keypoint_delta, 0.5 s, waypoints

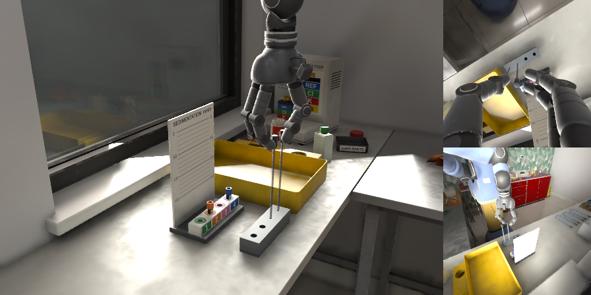R 109 275 797, 0 100 0, -90 0 -44, 28, tips 0 -26 176, 15 24 178, -15 25 178. Camera 500, 0 35 94, 100 1 0

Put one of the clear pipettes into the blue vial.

R500500500489500495511500505t500510501i500500500m500490500
